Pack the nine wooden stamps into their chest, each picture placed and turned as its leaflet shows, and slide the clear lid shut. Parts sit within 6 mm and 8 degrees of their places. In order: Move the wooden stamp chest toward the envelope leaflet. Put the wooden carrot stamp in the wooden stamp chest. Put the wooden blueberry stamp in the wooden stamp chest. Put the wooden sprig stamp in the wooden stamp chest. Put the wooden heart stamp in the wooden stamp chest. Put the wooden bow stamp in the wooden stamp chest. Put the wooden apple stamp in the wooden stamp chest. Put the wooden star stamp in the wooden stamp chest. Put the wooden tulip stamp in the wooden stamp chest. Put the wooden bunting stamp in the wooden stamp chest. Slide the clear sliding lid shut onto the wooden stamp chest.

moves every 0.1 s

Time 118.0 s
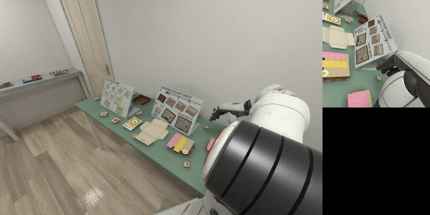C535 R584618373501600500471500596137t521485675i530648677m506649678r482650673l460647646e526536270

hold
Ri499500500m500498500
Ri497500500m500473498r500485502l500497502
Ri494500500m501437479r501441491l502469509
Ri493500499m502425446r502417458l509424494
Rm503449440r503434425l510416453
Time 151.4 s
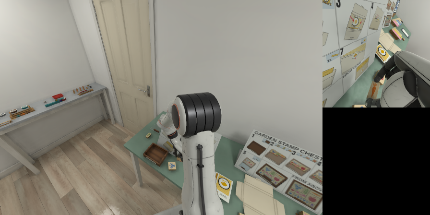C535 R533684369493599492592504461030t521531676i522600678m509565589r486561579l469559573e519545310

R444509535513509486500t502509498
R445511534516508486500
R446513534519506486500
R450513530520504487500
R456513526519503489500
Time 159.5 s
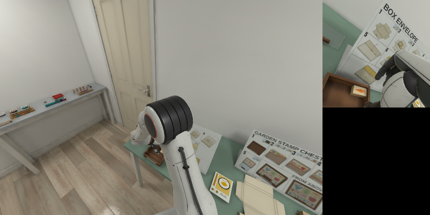C535 R502688388518598498574488567044t521521676i522611678m509562605r486557594l470555585e503548309

R505500494489464505500
R505501495491465505500
R506502495492464505500
R507502494493464505500
R508502493495463504500
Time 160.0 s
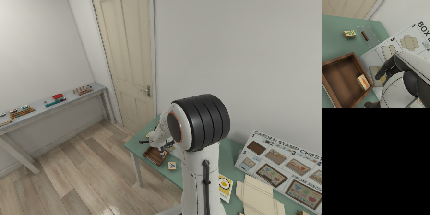C535 R505689385514599491513507599044t521521676i522611678m509562605r486557594l470555585e516541298

R508503493496463504500
R509503492496465504500
R510502492496466504500
R510500491497466504500
R511500490497464504500
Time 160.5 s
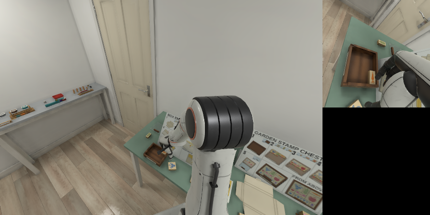C535 R509691380514599494447512584044t521521676i522611678m509562605r486557594l470555585e525540296

R513501489497463505500
R514503487497463505500
R515505486498463506500
R515506485498463506500
R515507486498466506500
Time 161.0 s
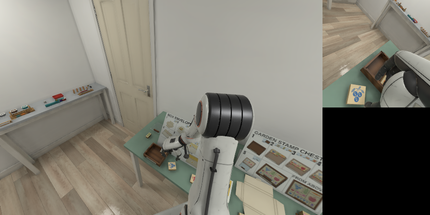C535 R516692372507600500404506527044t521521676i522611678m509562605r486557594l470555585e533543305

R513507488498470506500
R511507491498478505500
R508505494499485503500
R504503497499492501500
hold
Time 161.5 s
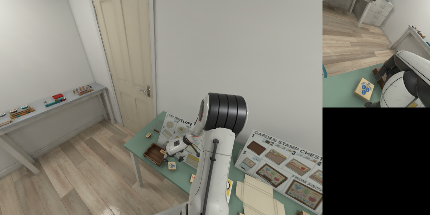C535 R519695369500600501400500496044t521521676i522611678m509562605r486557594l470555585e538548314

R500500499499500500500
hold
R500500499
R498504497
R495509493
R495512491
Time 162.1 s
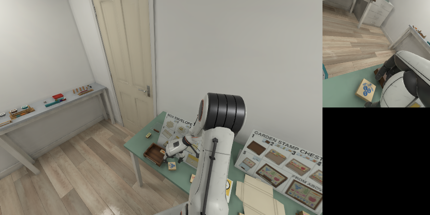C535 R518697367500600500400500496044t521521676i522611678m509562605r486557594l470555585e538549315

R496513492
R497512495
R498511497
R499507498
R500504499
